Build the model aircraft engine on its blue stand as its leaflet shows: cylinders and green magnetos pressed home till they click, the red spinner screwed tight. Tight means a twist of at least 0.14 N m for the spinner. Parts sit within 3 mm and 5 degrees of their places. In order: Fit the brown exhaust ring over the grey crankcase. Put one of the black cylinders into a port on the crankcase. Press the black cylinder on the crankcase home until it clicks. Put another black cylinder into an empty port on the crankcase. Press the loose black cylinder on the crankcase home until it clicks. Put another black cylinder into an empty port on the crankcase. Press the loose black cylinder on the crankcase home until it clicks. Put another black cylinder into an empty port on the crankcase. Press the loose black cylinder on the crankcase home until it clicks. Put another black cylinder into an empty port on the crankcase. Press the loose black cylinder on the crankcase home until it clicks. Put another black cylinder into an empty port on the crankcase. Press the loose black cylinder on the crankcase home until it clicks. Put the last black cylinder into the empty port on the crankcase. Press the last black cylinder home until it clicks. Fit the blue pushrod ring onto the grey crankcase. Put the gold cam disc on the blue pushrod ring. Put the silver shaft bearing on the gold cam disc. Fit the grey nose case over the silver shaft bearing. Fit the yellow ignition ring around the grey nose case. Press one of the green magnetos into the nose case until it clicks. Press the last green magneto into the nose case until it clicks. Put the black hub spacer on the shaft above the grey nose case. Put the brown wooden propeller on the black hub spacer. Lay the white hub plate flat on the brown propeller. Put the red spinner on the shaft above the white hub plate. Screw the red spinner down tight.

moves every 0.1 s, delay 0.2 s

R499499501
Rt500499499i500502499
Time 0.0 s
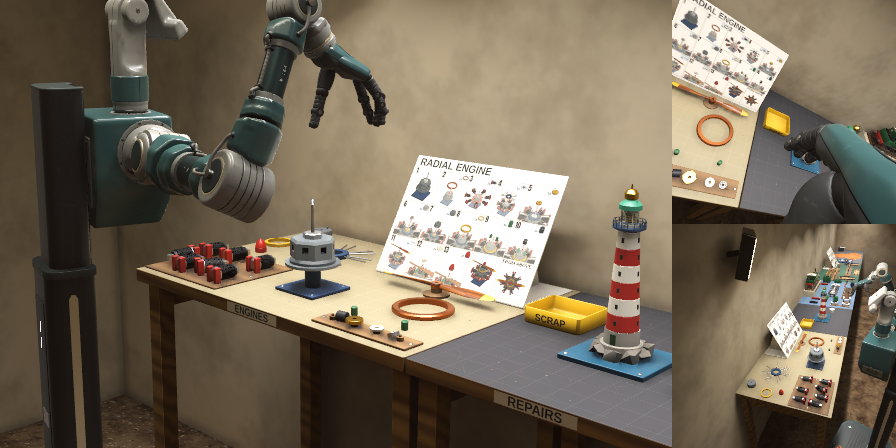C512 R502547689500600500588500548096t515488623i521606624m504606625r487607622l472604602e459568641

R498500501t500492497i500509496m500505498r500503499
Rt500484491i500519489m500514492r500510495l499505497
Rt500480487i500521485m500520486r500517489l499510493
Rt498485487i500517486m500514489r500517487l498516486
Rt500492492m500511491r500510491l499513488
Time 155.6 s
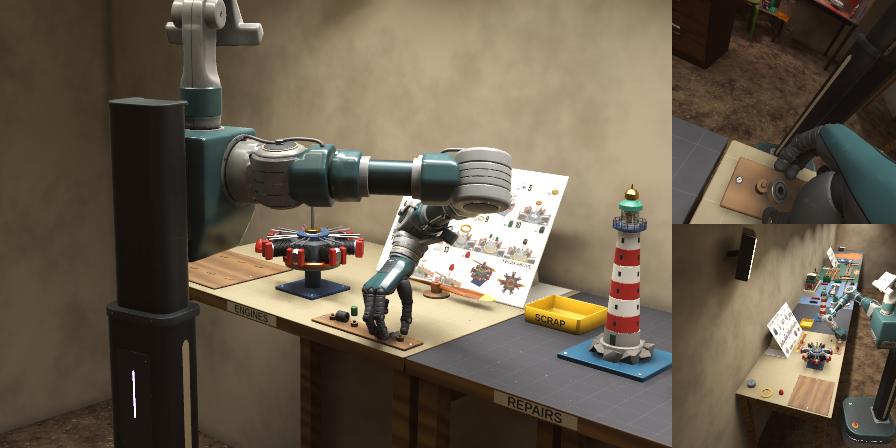C512 R526648702510598484421498439037t515521624i524573625m506572626r490540566l479539560e559568658

Rt500502500i500498500m500498500
Rt500505500i500496500m500495500
Ri500496500m500495500
Rt500504500i500496500m500495500
Rt500503500i500496500m500495500
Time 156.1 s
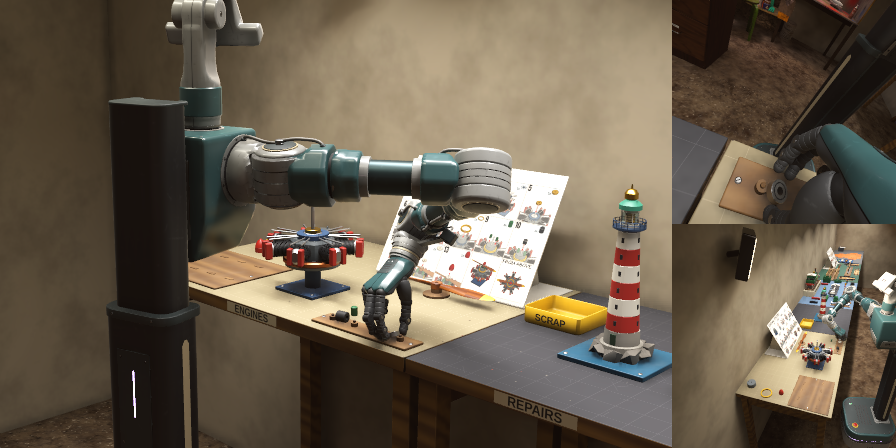C512 R526648702510598484421498439034t515523624i524571625m506572625r490540566l479539560e559568658

Rt500503500i500496500m500495500
Rt500504500i500496500m500495500
Rt500504500i500495500m500495500
Rt500504500i500495500m500495500
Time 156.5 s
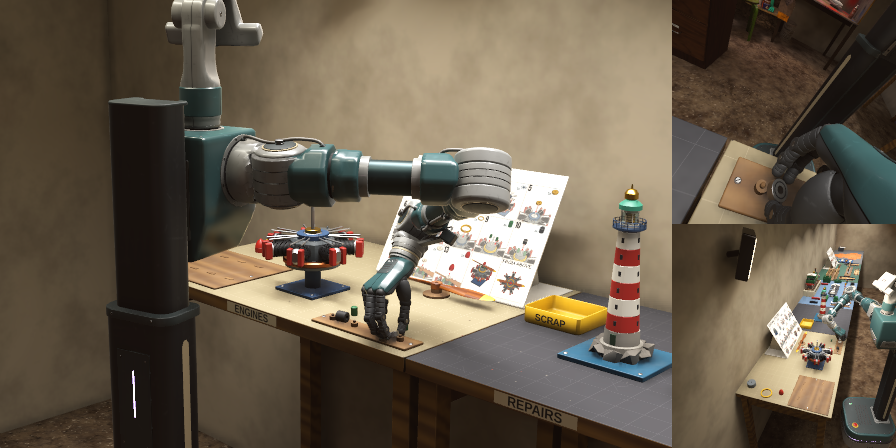C512 R526648702510598484421498439024t515527624i524566625m507566625r490540566l479539560e559568658

Rt500500499i499500500m500499500
Rt500506498i499499499m499498499r500500499l500500499
Rt501512497i499496498m499496498r500500497l501500497
Rt501514497i499493498m499494498
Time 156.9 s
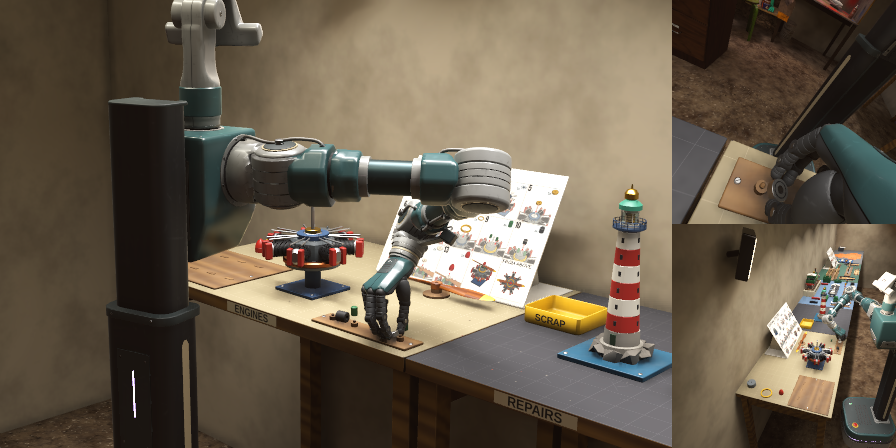C512 R526648702510598484421498439020t515529624i523563626m507564625r490540566l479539560e559568658

Rr500500497l501500497
Rm500493498r500500497l501500497
Rt501512496r500500497
Rr500500497l500500498
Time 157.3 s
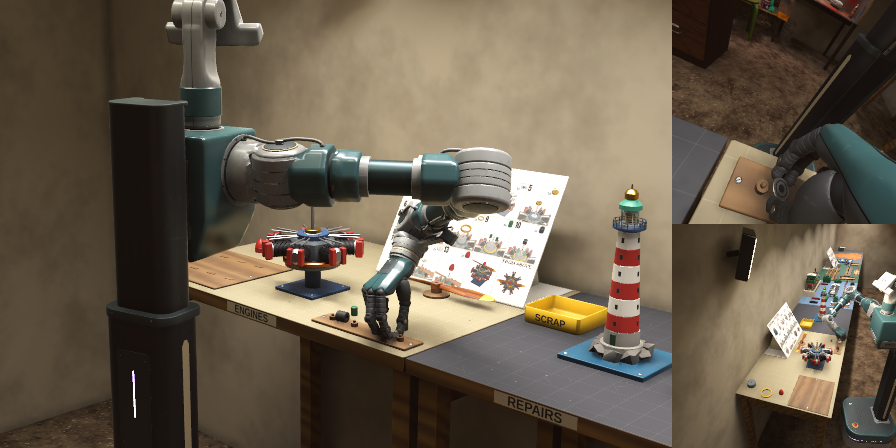C512 R526648702510598484421498439017t515531624i523563625m506564625r490540563l479539556e559568658

R499499500r500500497l500500498
R499494500
R499487500r500501498l500501498
R498475502500499500500
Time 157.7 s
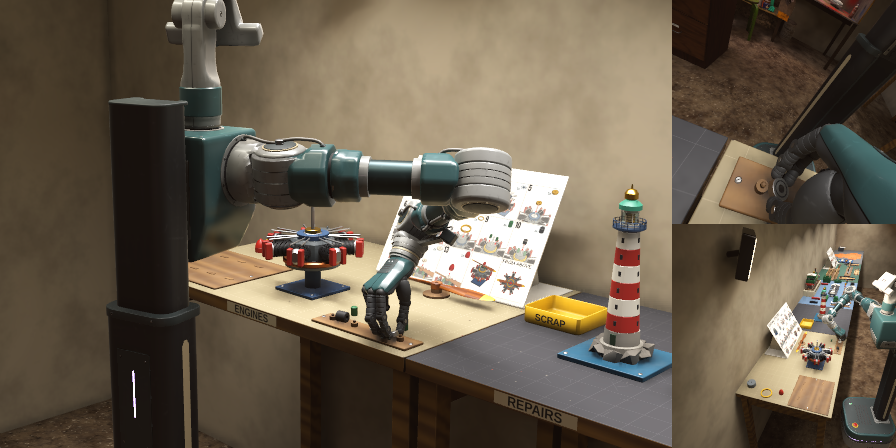C512 R526648702510598484421498439017t515531624i523562625m506563625r490540559l479539554e559568658

R496465505501496500500
R491462516501488502500r499501499l500501499
R485465528501479503500
R482471537502473504500
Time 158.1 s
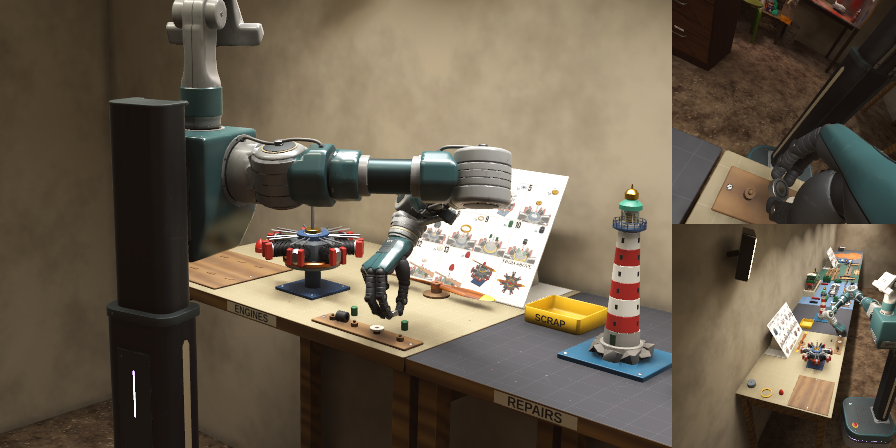C512 R525636703510598486424498436017t515531624i523562625m506563625r490540558l479540552e558567656

R481477539502471505500r500501499l500501499
R481480538501471505500e496483559
R481481538501471505500e491482558
R481480538500471505500e486479556
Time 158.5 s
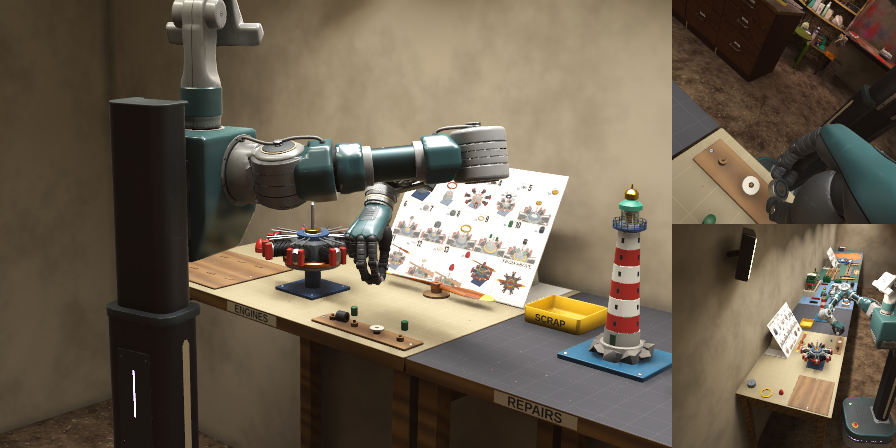C512 R519626717509599491450497413017t515531624i523562625m506563625r490541557l478541551e560560677

R481480539500471506500e481475553
R480481539499471505500e474468552
R480481539499471505500e467462548
R481480539498471505500e462460543
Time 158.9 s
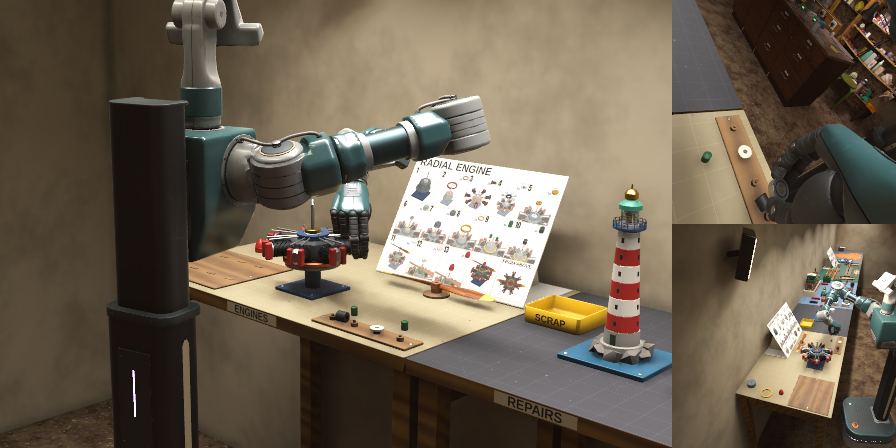C512 R510616736503600494497494400017t515531624i523562625m506563625r490542556l478542551e554551701

R481480539498471505500e459463538
R481480539497470504500e458469534
R481481539497470504500t500512496r500501500e455471530
R480481540497471504500e456476526
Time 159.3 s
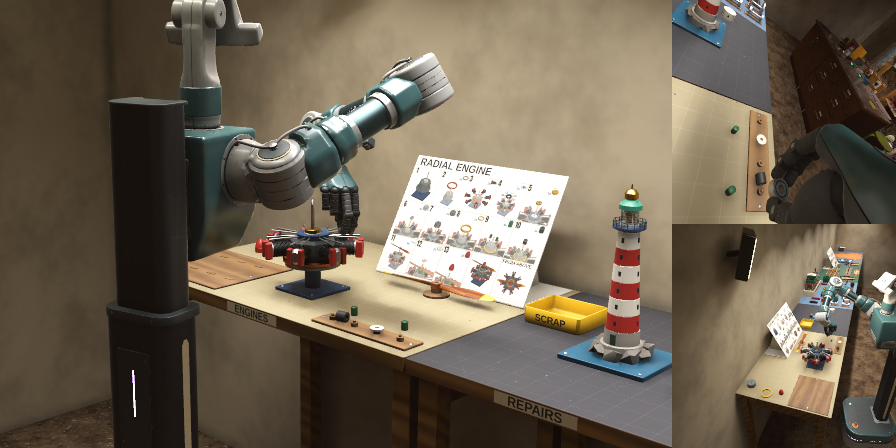C512 R501608753500600491540492409017t515531624i523562625m506563625r490542556l478542551e538534720

R480480540496471503500e463488523
R480480539496470502500e468496522
R480481539496470502500e464492518
R480483538496471502500e464492516
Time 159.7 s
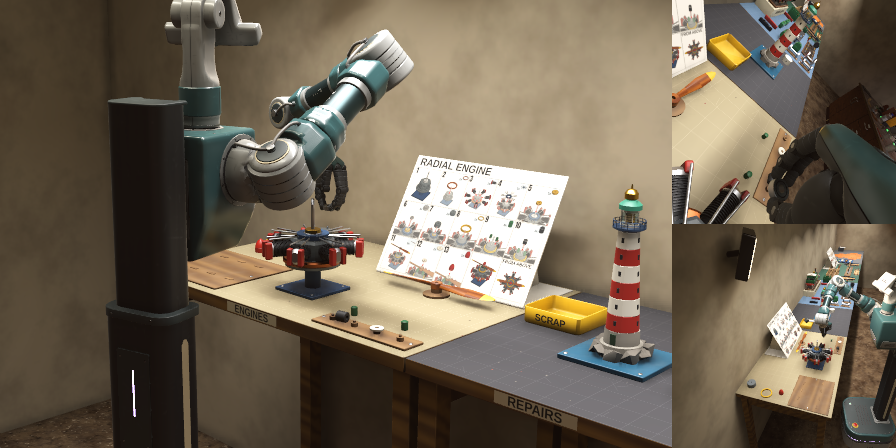C512 R494601768500599486572490431017t515531624i523562625m506563625r490543556l478542551e519525732

R481488534496474501500
R487500524497482500500e488511514
R493511513499490500500e501519512
R498511504500495500500
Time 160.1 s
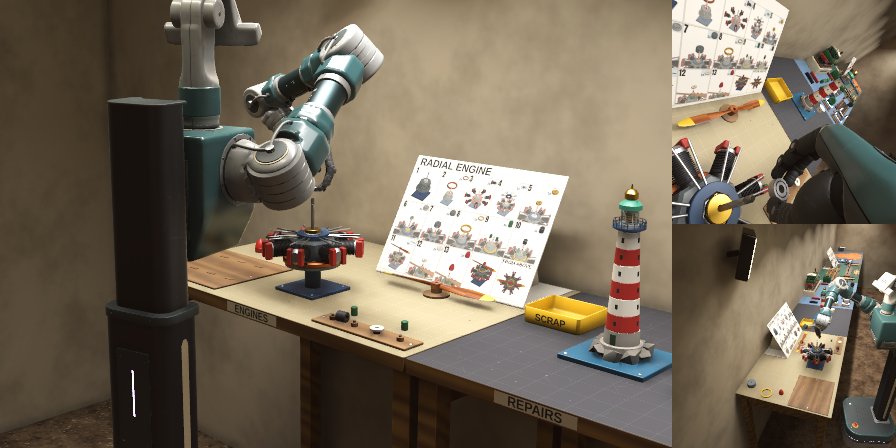C512 R485594785506598479595489471017t515531624i523562625m506563625r490543556l478542551e505522739

Rt500508498i500496499m500495498
R499500498
hold
hold
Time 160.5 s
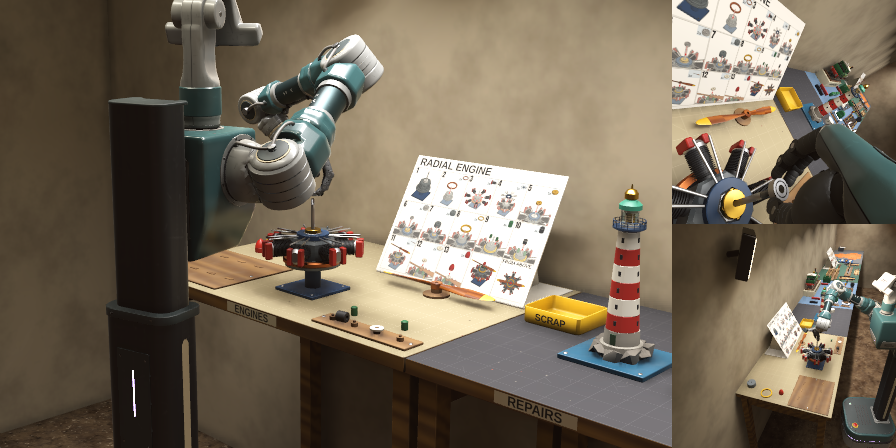C512 R485597787507598479597488477017t514531624i524562625m506563625r490543556l478542551e505527742

R499500500
R499501500
R499502500502500500500
R499503500
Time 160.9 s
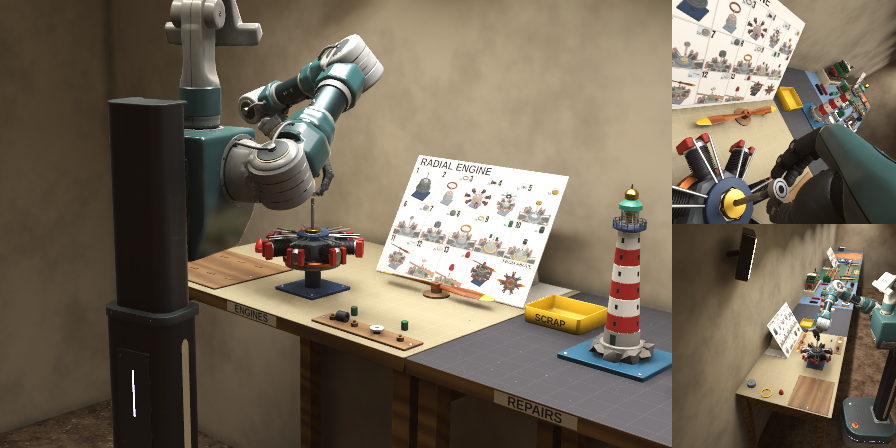C512 R485597787507598479597488477017t514530624i524562625m506563625r490543556l478542551e505527742

R499503500
R499503499500500499500
R499503499
R499504499
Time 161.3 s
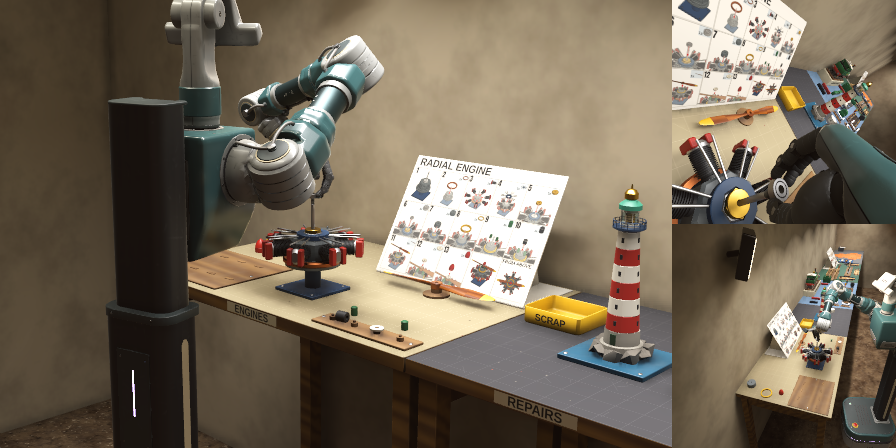C512 R485598787507598481597489477017t514530624i524562625m506563625r490543556l478542551e506528742

R499504499
R499503499
hold
hold
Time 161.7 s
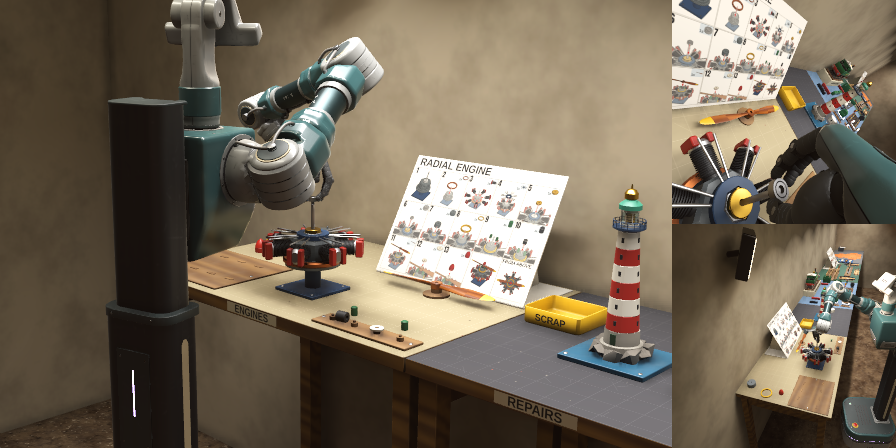C512 R485600787507598481597488477017t514530624i524562625m506563625r490543556l478542551e506528742

hold
R499507500e504510504
R499516500e505515506
R500526499t501509498e506521508
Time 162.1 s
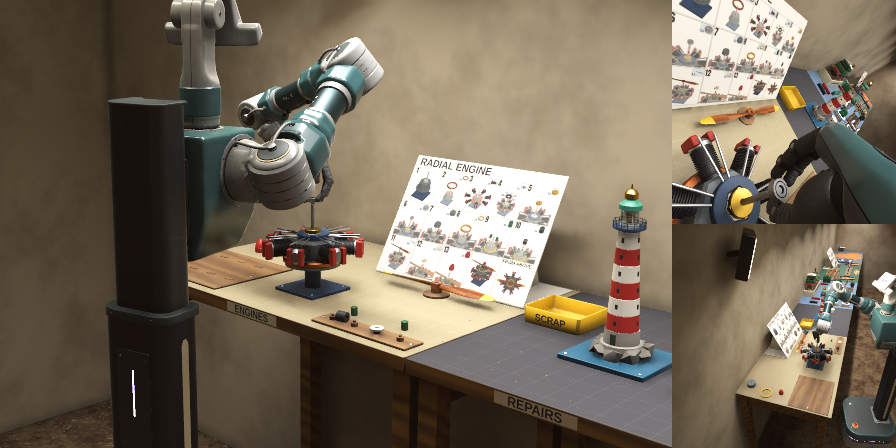C512 R485601787508598481597488477017t514530624i524562625m506563625r490543556l478542551e506529743

R499530499e505523509
R499525499
R499517499
R499508499
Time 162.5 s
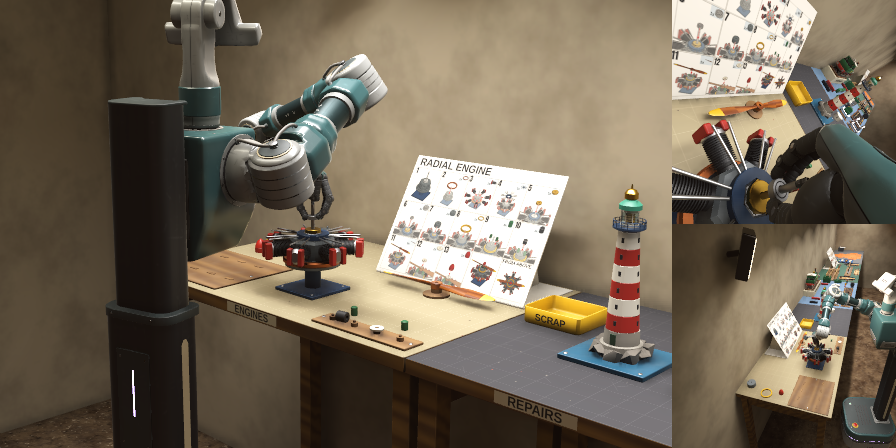C512 R485612787507598481597488477017t514530624i524562625m506563625r490543556l478542551e508537746

hold
R499500499
hold
hold
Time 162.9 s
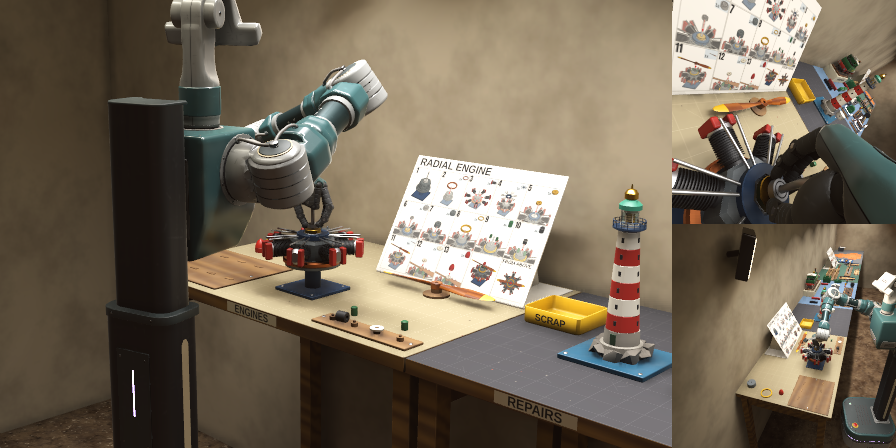C512 R485615787507598481597488477017t515530624i524562625m506563625r490543556l478542551e508539747

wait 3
R500501499
hold
hold
R499500499t502508498m500496499
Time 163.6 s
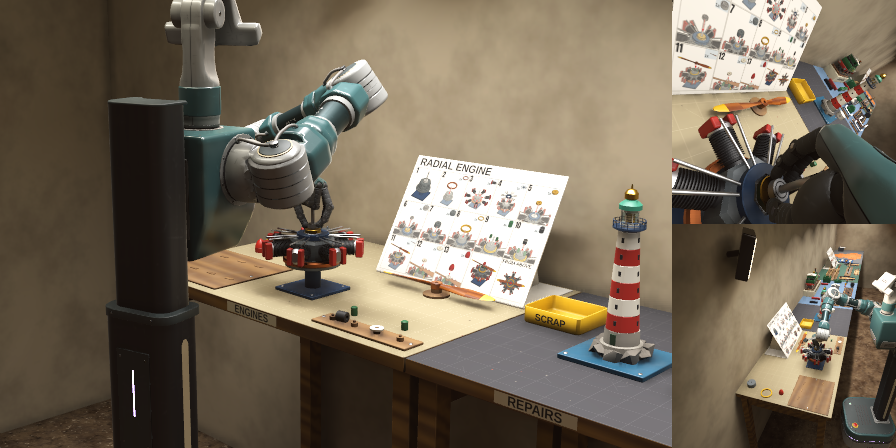C512 R485615787507598481597488477017t515530624i524562625m506563625r490543556l478542551e508539747

Rt501503500i500499500m500499500
R499499499t500499500i500501500m500501500
R499497499t500498500i500501500m500501500
R499490499t500498500i500502500m500502500
R499480499t500498500i500503500m500503500
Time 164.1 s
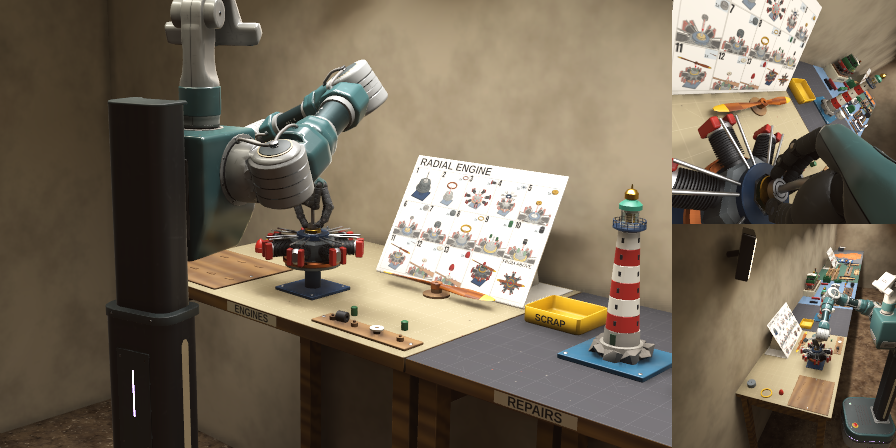C512 R485615787507598481597488477019t515529624i524562625m506564625r490543556l478542551e508539747

R500465499t500495500i500507500m500506500r500499501l500499501e495475490
R501453499t500490500i500512500m500511500r500497503e490463485
R505445498501499500500t500485500i500515500m500514500r500498506l501498505e488455478
R513446496501498501500t500483500i500517500m500516500l501499504e491454472
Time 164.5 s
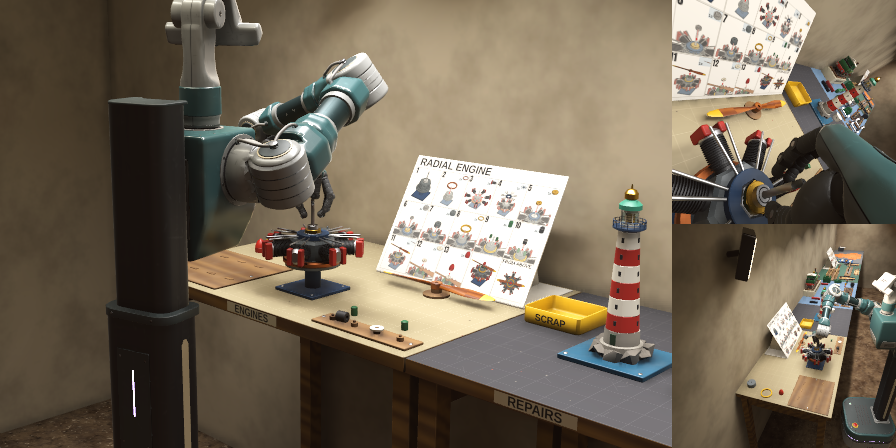C512 R485607787507598481597488477026t515526624i524566625m506568625r490542556l478542551e508534744

R531464492501494501500t500486500i500514500m500513500r500500503l501499506e510467468
R549487488502490501500m500508500r500500502e532484467
R557509486502489501500r500500502l500499503e543498469
R557521486503489501500r500500502e544506470
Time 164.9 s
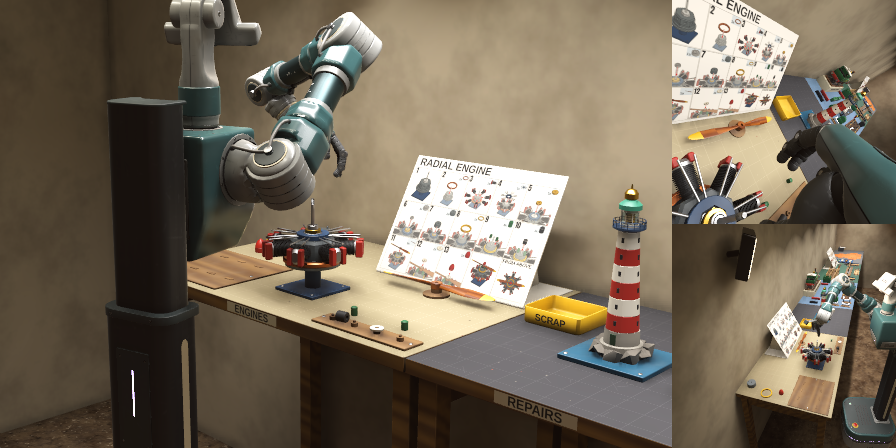C512 R491586786508598483598489481064t515507625i524587626m507586625r490540562l479540556e506516733

R554526486503489501500r500500502l500500501e545514471
R553526487503489502500r500500502e545519469
R553526487502489502500
R553526486502489501500e542526464
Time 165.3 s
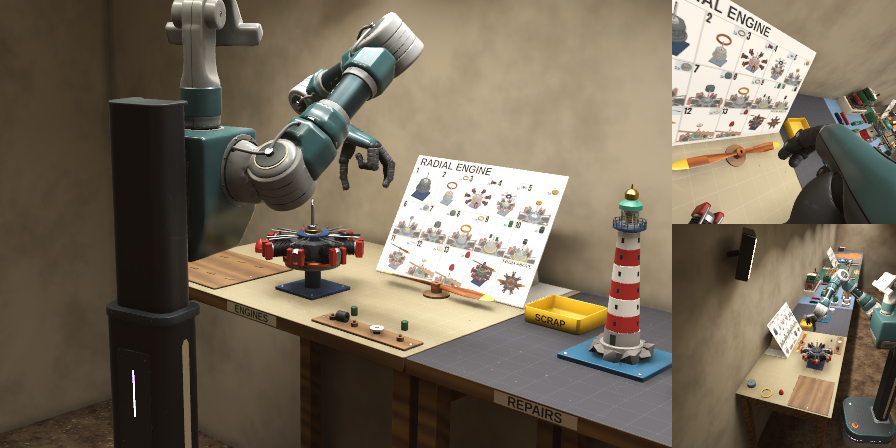C512 R517593781508599488600492497071t515504624i524590625m507589625r490540565l478539559e525517719

R553526487503489501500e546540460
R553525487503489502500e543546457
R550524487502490502500e534544458
R544521489502491501500e524536463
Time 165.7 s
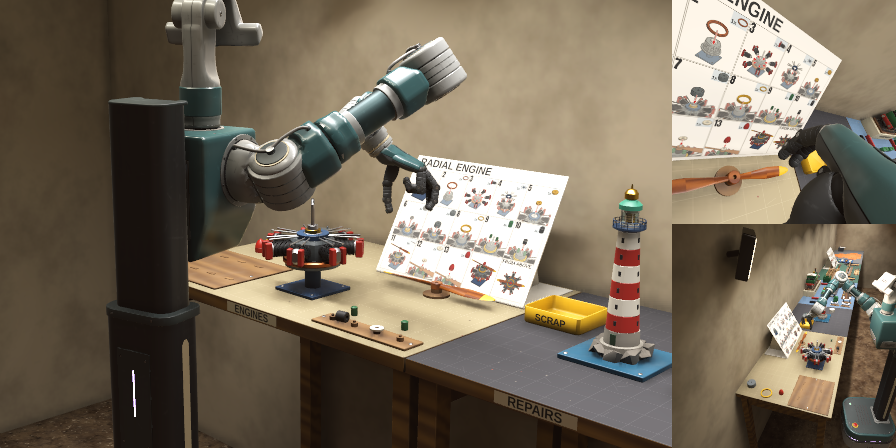C512 R540604776507600492599495514071t515504624i524590625m507590625r490540566l478539559e544529704

R533515492502493500500e514524473
R522510495501495500500
R510505497
hold
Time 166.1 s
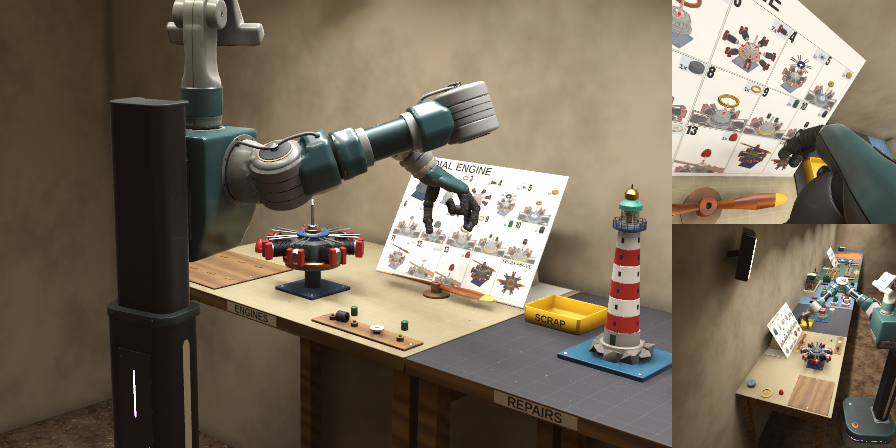C512 R560613771505600496596497527071t515504624i524590625m507590625r490540566l478539560e555544689

R499499500
hold
hold
hold
hold
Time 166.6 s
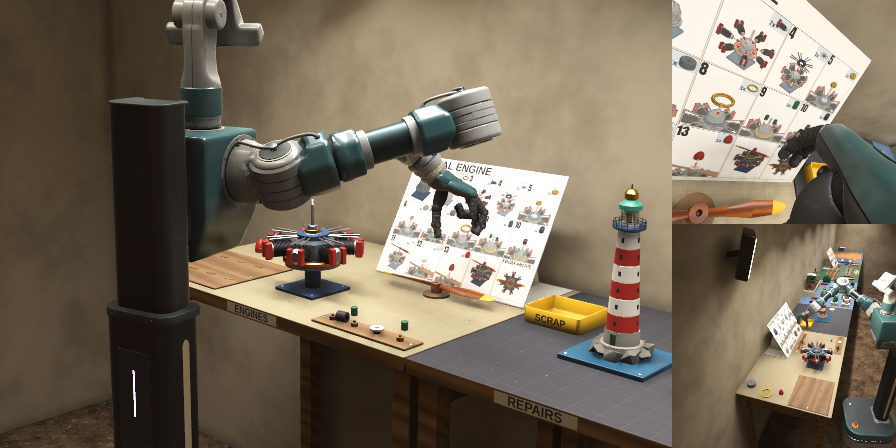C512 R563615771505600496596496529071t515504624i524590625m507590625r490540566l478539560e556546687

R498498500
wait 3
B501502500
B502508502
B505516505
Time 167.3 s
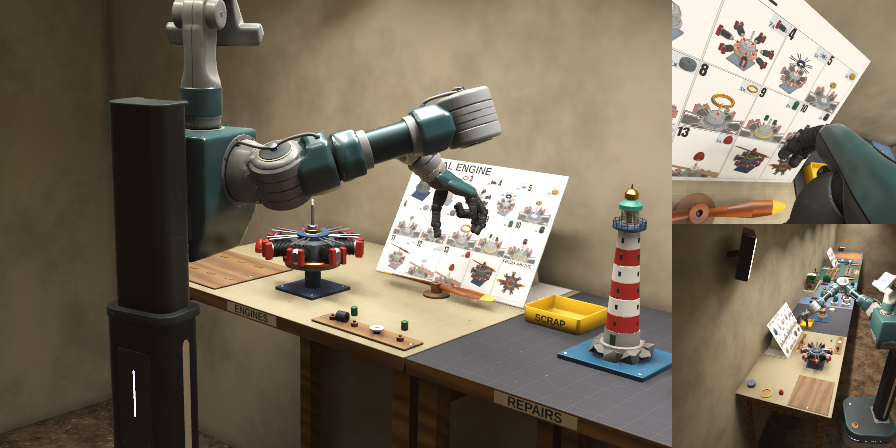C512 R563614771505600496596496529071t515504624i524590625m507590625r490540566l478539560e556545687

R497499501500500500500 B507525508
B509533511
B511540513
B514547515
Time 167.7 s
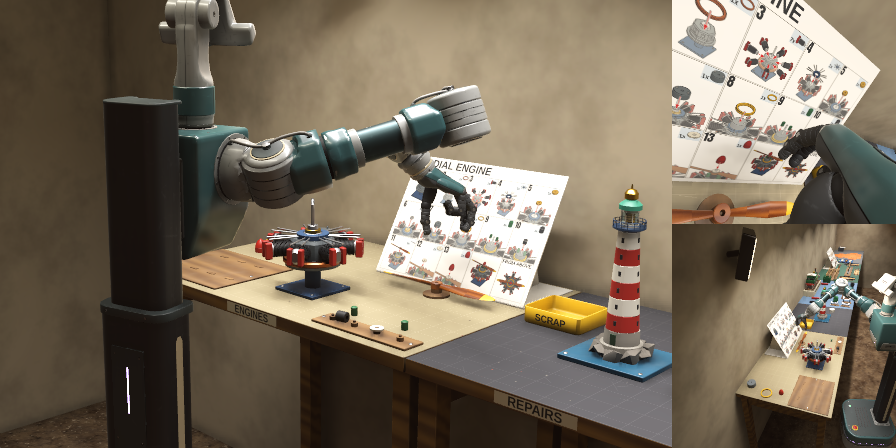C512 R556614779505600496595497530071t515504624i524590625m507590625r490540566l478539560e551545693

B515553516
B516558518
B517561520
B518565521
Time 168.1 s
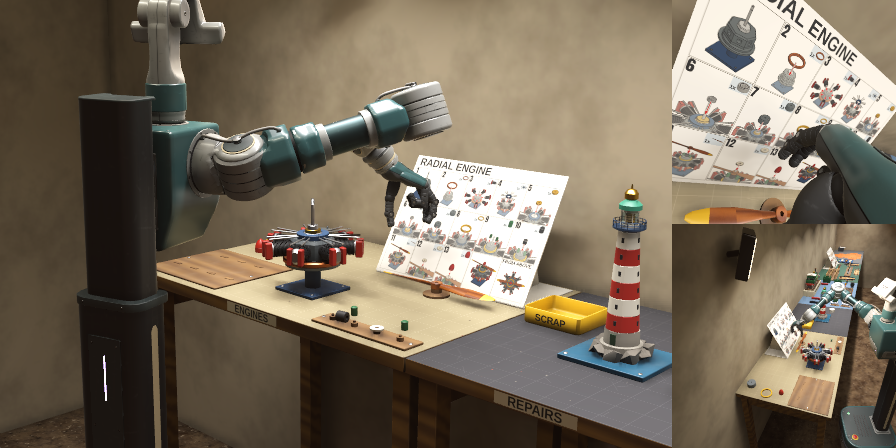C512 R539614797505600497594497534071t515504624i524590625m507590625r490540566l478539560e537545713

B519567521
B519568521
B519568522
B518568522
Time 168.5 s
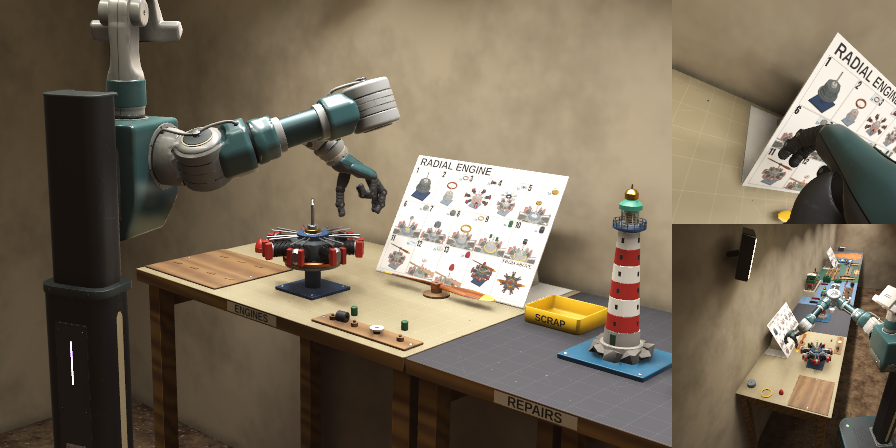C512 R507614826505600497591497540071t515504624i524590625m507590625r490540566l478539560e514545739

B518566521
B517562520
B516558518
B515553517
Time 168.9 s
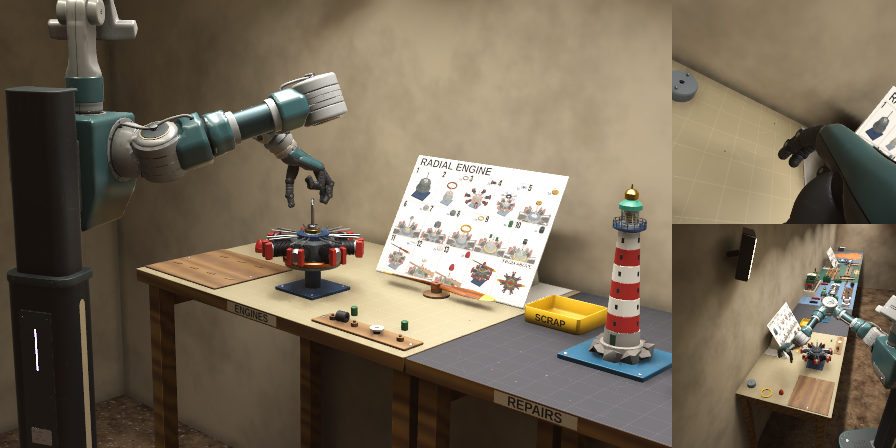C512 R476614852505600497589497546071t515504624i524590625m507590625r490540566l478539560e489545765

B514547515
B512541513
B509534510
B507526508
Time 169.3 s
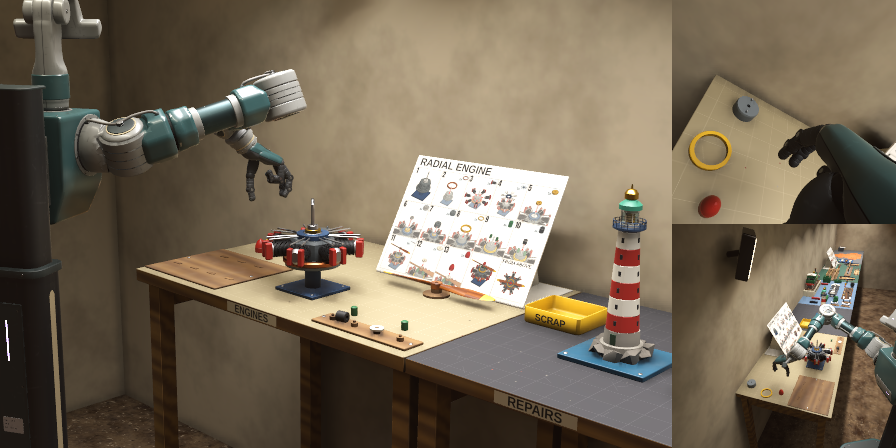C512 R452614870505600497586497550071t515504624i524590625m507590625r490540566l478539560e467546785

B505517506
B503509503
hold
hold
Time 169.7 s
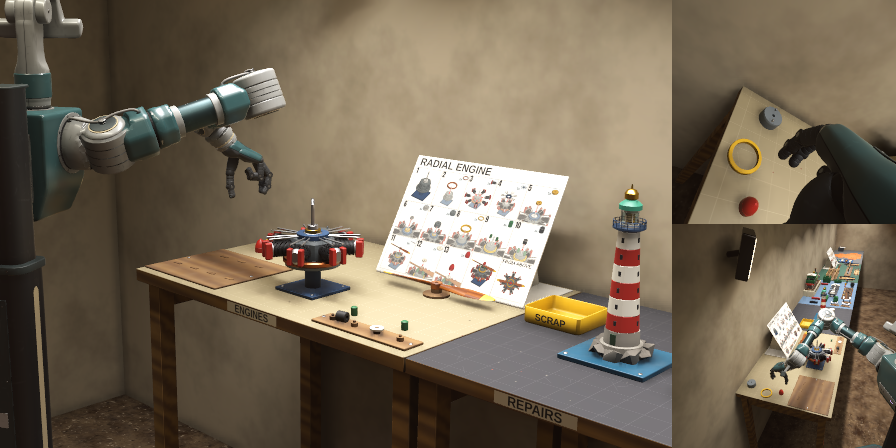C512 R440614878506600498585497552071t515504624i524590625m507590625r490540566l478539560e456546794

hold
hold
hold
R506502504500498500500
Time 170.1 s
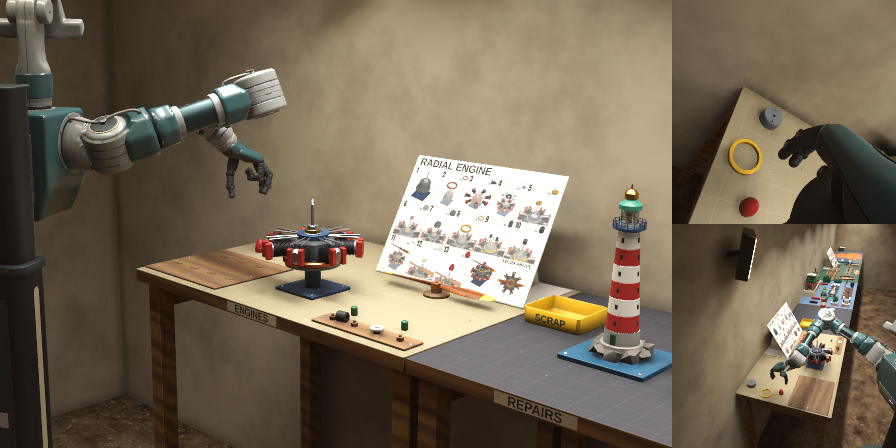C512 R440614878505600498585497552071t515504624i524590625m507590625r490540566l478539560e455546795

R516505508500495500500
R528510514500492501500
R536513521501489502500e507518494
R544515525501486502500e507523496
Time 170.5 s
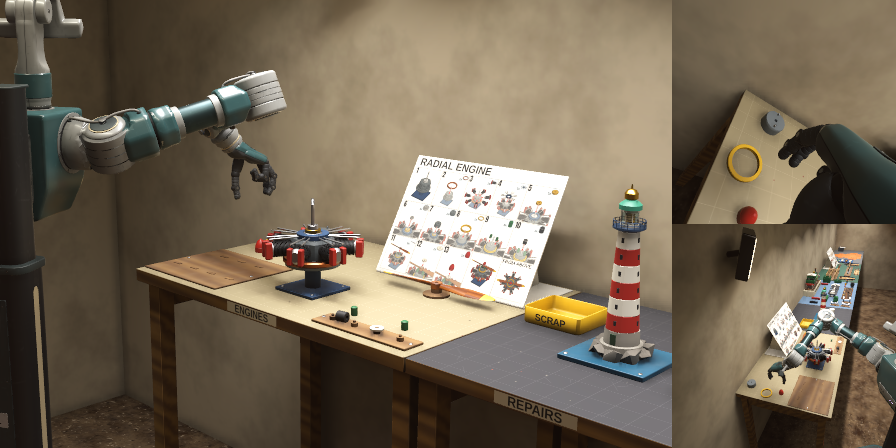C512 R445616881505600498582497557071t515504624i524590625m507590625r490540566l478539560e456547794

R548517527501484502500
R550517529501484502500
R550516529501485501500
R546515527501486501500
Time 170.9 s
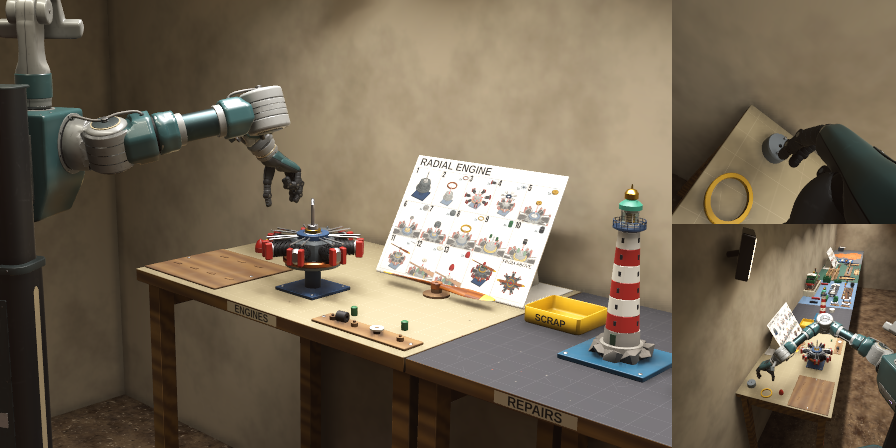C512 R464623892502600499569500572071t515504624i524590625m507590625r490540566l478539560e458554793

R541513524501487501500
R531510518502490501500
R520507512502493501500
R509502506501496500500
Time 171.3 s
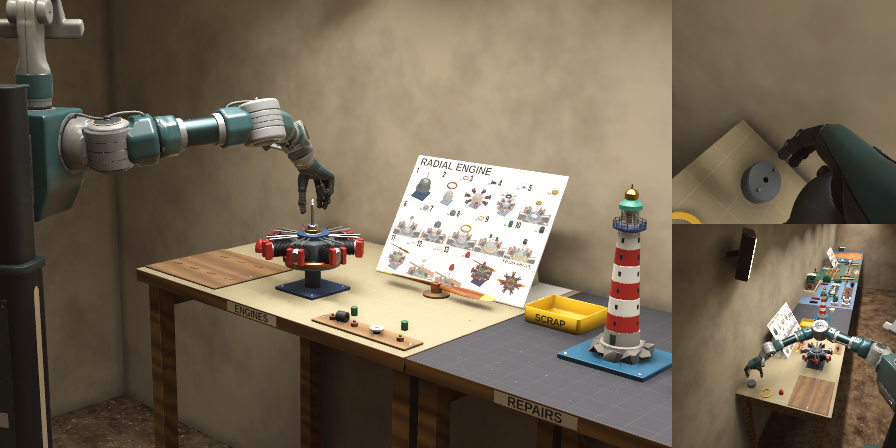C512 R481629903501600499555501583071t515504624i524590625m507590625r490540566l478539560e455562802

hold
hold
hold
hold
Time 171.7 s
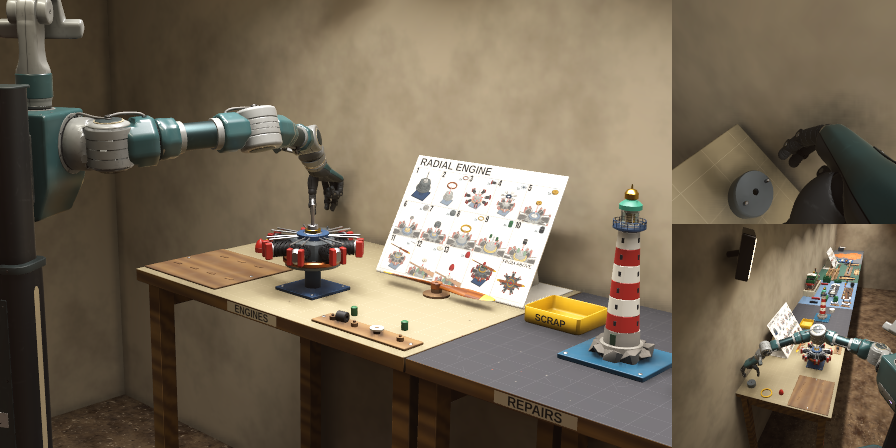C512 R487631906500600500549500587071t515504624i524590625m507590625r490540566l478539560e453566806

hold
R498499498
R499499498
hold
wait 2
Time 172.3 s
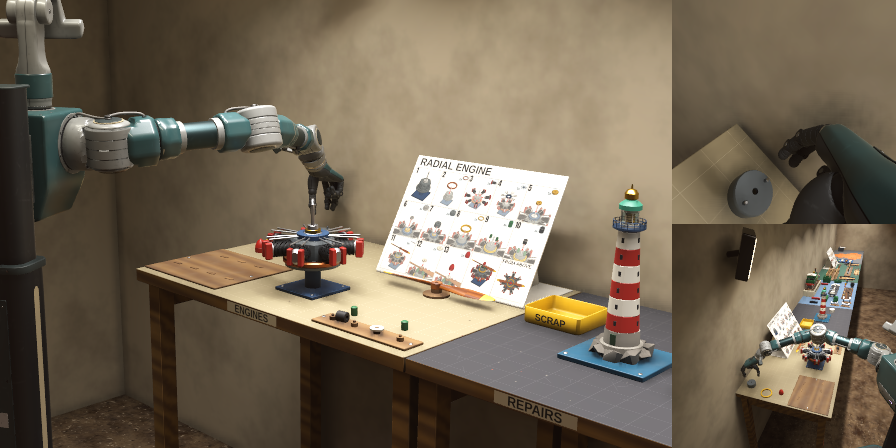C512 R488631906500600500550500587071t515504624i524590625m507590625r490540566l478539560e453566806

R498508501
R498518503
R498527504
R498530503
R498528501
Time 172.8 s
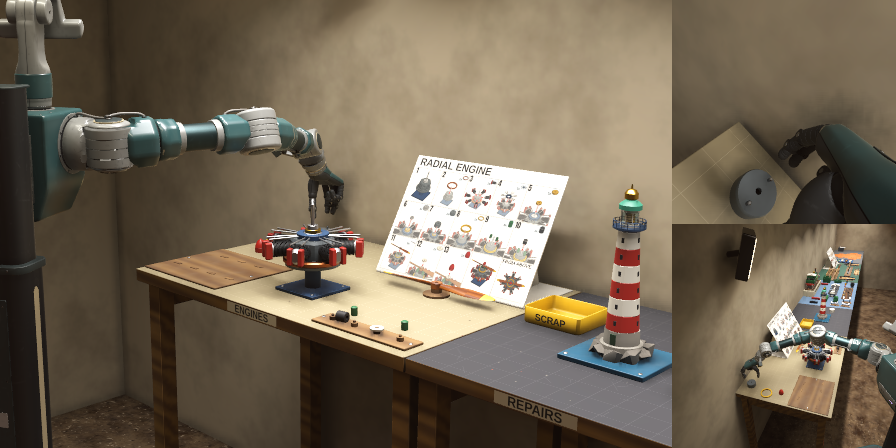C512 R488635907500600500550500587071t515504624i524590625m507590625r490540566l478539560e452568808

R498522499
R498512498
hold
hold
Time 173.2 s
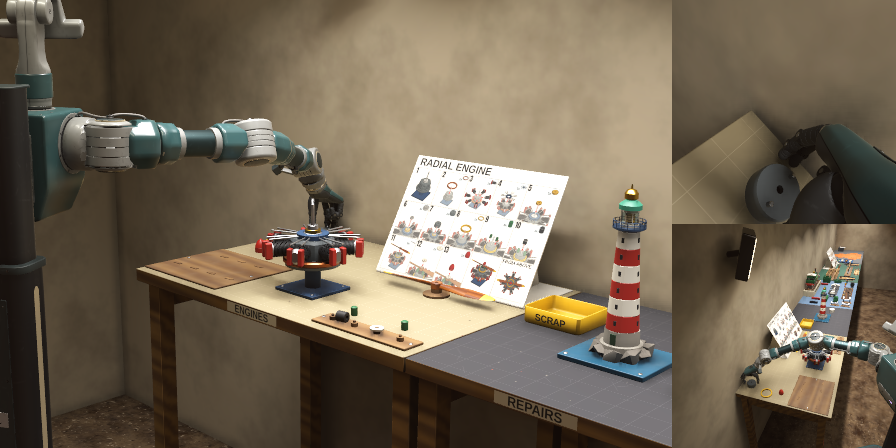C512 R487646908500600500550500587071t515504624i524590625m507590625r490540566l478539560e450575811

hold
Rt500502500i500497500m500497500
Rt500505500i500495500m500495500
Rm500495500
Rt500504500i500495500m500495500
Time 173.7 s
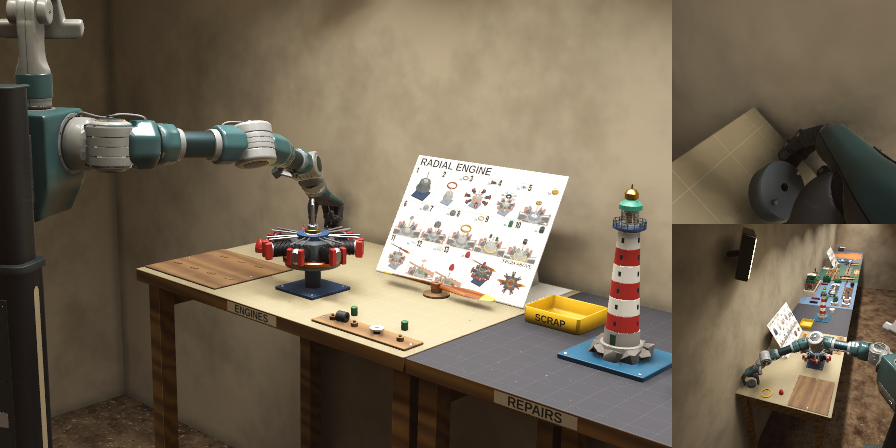C512 R487648908500600500550500587068t515505624i524588625m506588625r490540566l478539560e450576811

Rt500504500i500495500m500495500
Rt500504500i500495500m500495500
Rt500504500i500495500m500495500
Rt500499500i500495500m500499500
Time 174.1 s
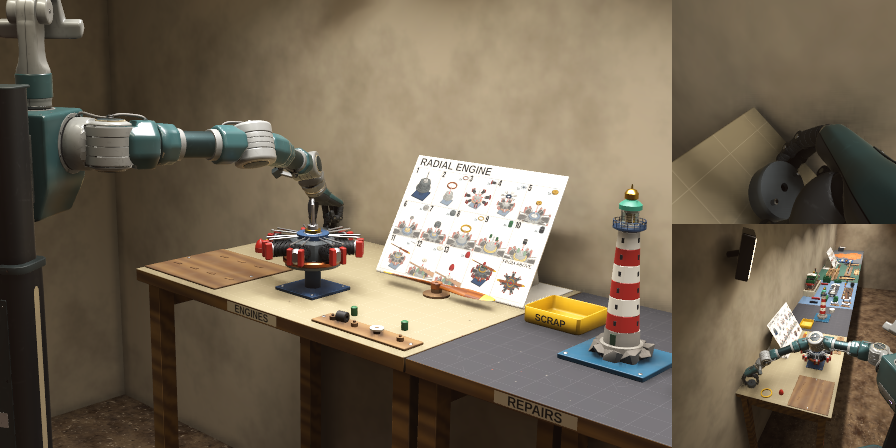C512 R487648908500600500550500587056t515510624i524582625m506581625r490540566l478539560e450576811

Rt500503500i499499500m500499500
Rt501511499i499497500m500496499r500501498l501500498
Rt501519498i499494499m500492498r500500497
Rt501518498i499492499r500500497l501500497
R499497499t501519498i499490499m500490498r500500497
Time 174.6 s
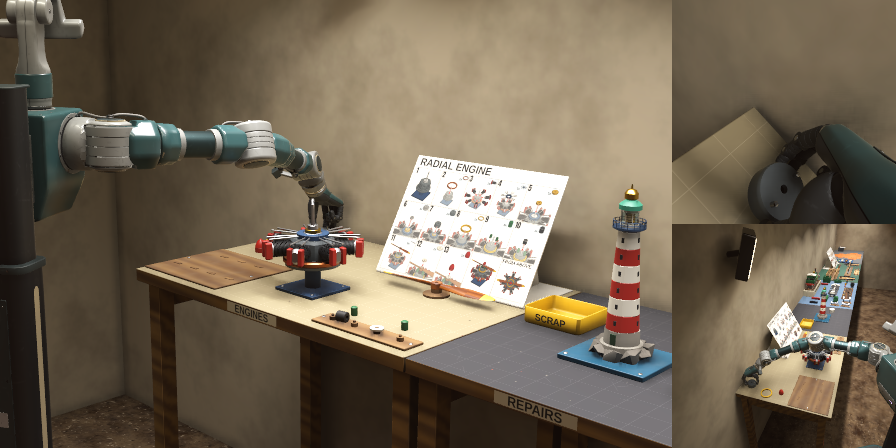C512 R487648908500600500550500587054t515511624i524580626m506580626r490540565l479539559e450576811

R499491499r500500497l501500497
R498482498r500500497
R498470494500501500500r500500497l500500498
R498460488500504500500r500501497l500500498
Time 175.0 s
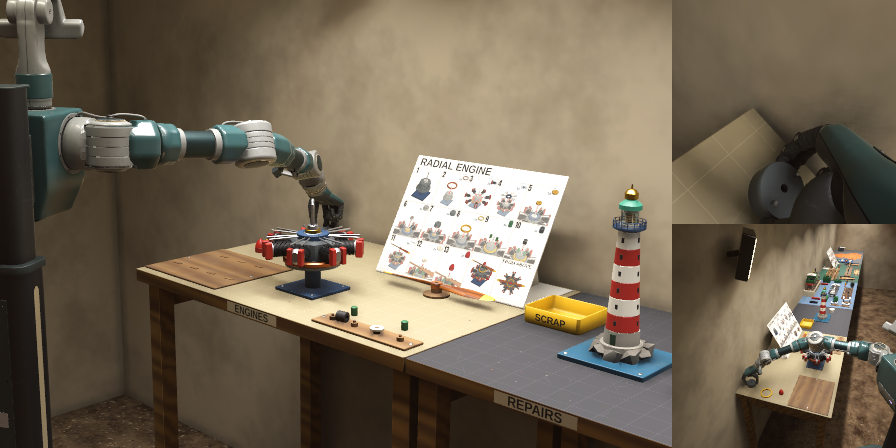C512 R488647908500600500550500587052t515512624i524579626m506579625r490540562l479539556e450575811

R498460472500511500500e516468472
R498466455500517500500r499501498l500501498
R497472443499521500500
R497476440499522500500
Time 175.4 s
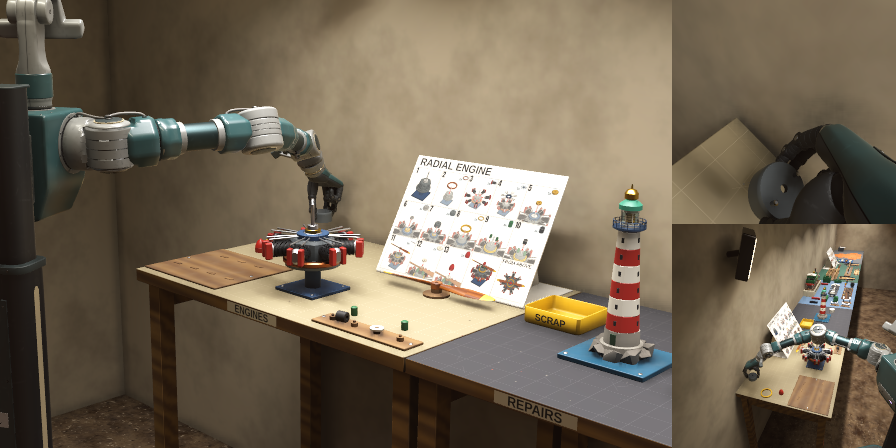C512 R487632903500600500556500583052t515512624i524579626m506579625r491541558l479539553e455564803

R497478441499522500500r500501499l500501499
R496478441499523500500
R496478440499523500500
R497478440499523500500r500502499l500501500
